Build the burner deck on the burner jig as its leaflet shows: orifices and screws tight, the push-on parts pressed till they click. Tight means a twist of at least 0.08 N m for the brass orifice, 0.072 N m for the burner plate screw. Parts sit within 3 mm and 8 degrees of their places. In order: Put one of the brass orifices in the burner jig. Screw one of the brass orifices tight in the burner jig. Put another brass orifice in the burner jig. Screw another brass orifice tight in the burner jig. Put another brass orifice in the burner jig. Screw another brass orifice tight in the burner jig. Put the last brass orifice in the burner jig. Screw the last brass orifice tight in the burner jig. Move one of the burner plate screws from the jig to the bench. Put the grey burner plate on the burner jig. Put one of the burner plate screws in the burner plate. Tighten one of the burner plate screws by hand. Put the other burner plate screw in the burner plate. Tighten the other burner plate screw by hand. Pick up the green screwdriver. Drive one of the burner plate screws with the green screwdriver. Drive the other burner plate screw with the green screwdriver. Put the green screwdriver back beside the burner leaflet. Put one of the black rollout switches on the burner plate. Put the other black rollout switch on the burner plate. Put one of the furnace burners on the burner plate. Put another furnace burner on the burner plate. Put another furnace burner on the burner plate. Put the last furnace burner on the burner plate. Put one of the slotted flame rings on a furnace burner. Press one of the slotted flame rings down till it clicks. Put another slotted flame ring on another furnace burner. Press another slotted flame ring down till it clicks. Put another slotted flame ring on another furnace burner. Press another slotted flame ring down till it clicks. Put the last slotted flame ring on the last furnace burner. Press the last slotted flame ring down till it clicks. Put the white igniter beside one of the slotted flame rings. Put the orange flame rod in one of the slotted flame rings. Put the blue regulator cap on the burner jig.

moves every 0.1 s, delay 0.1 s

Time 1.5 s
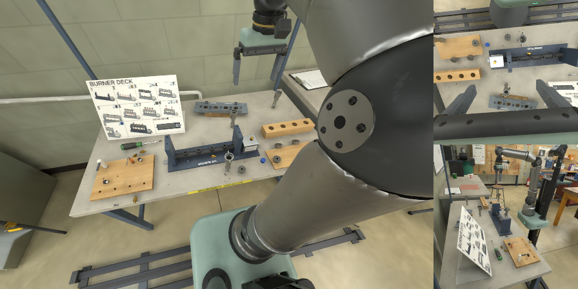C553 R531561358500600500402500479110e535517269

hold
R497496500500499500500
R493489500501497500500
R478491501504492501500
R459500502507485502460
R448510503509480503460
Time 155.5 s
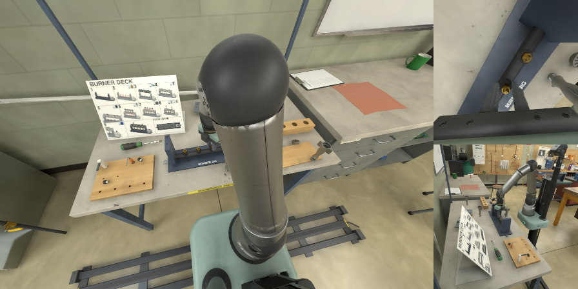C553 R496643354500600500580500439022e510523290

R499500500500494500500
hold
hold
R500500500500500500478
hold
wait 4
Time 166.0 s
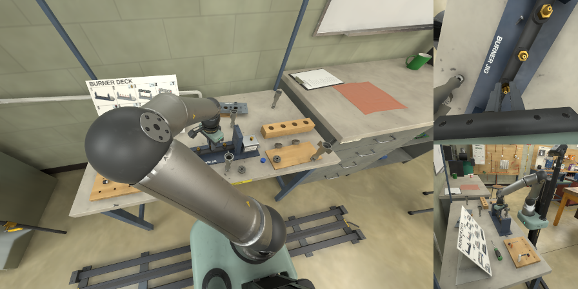C553 R496643354500600500441500581013e473540279

R499499500501553500500e474525496
R499499500501549500500
R499499500500542500500
R499499500500529500500
R499499500500513500500
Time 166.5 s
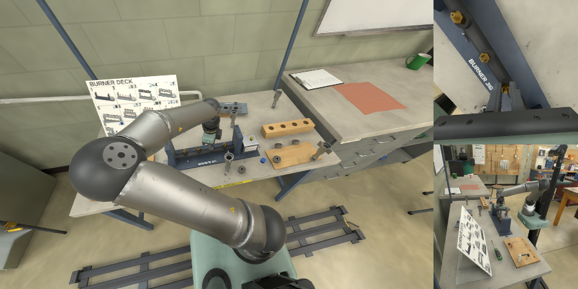C553 R496643354500600500530500595013e461552277

hold
hold
R500499500500501500510
R500499500500501500508
hold
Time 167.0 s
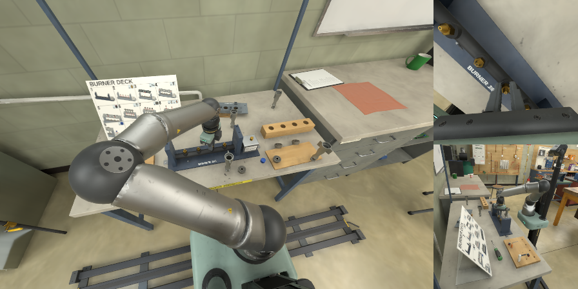C553 R496643355500600500541500591014e459554277

hold
hold
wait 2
R500492500e500500497
R500483500500499500500e502496494
R498472499500495500500e507490489
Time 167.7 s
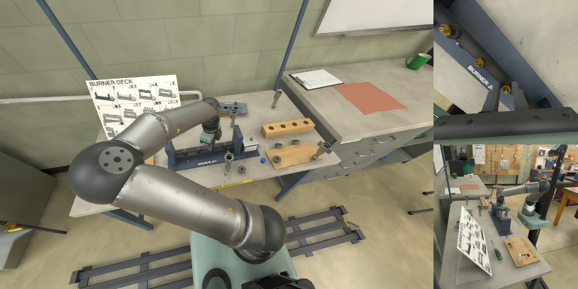C553 R496641355500600500541500591022e459554277

R495465498500489500500e511485485
R491469495500481500500e513483484
R488477494500474500510e515483484
R487486494499471500500
R487491494499470500500
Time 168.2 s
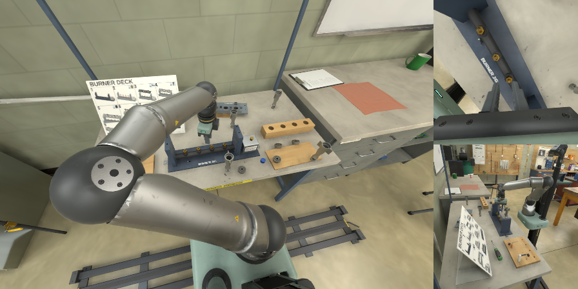C553 R492626353500600500514500599027e466546269

R487495494500471500500
R487497493500471500500
R487499493500470500500
R487501494500470500500
R487503494500471500500e512491497
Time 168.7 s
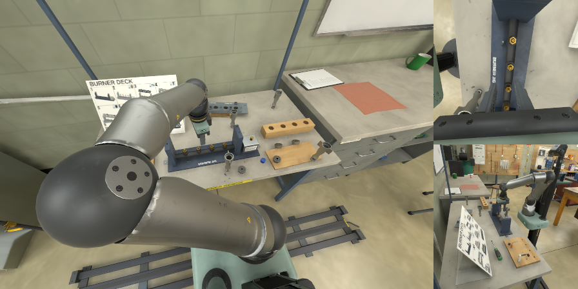C553 R485623349500600500458500591032e475537263

R487504494500471500500
R487506493500471500500
R487508494500471500500
R487509494500471500500
R487511494500471500500
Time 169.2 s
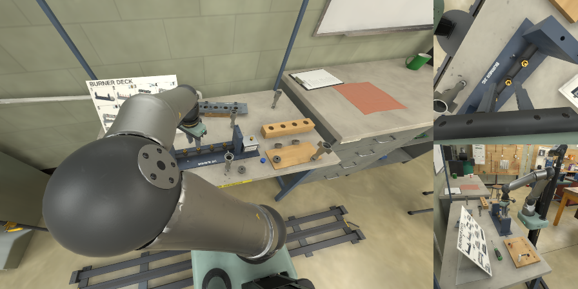C553 R477626346500600500415500553032e482532262

R487514494499471500500e507496506
R487518494499471500500e503498507
R488525494500472500500e499500509
R489530494500475501500e495503511
R493527497500484501500
